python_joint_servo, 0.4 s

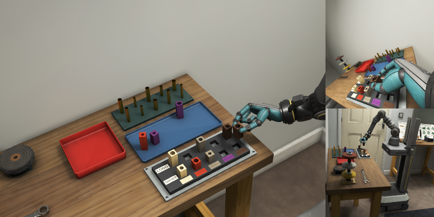R joints 30 40 0 118 87 76 -75, 443 17 919, -8 96 -28, 100 7 -5, 7, tips 14 26 104, 13 52 105, 5 38 52. Torso joints 540. Base. Camera -137 513 1673, 67 -33 -67, -50 -86 -8
arm.servo_j([0.530, 0.695, -0.007, 2.065, 1.524, 1.320, -1.306])
arm.gripper.move(0.007)
arm.move_thumb(0.014, 0.026, 0.104)
arm.move_index(0.013, 0.052, 0.105)
arm.move_middle(0.005, 0.038, 0.052)
torso.move(0.540)
base.move(0.000, 0.000, 0.000)

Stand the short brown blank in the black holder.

arm.servo_j([0.570, 0.856, 0.015, 2.029, 1.602, 1.361, -1.384])
arm.gripper.move(0.000)
arm.move_thumb(0.014, 0.035, 0.101)
arm.move_index(0.015, 0.043, 0.102)
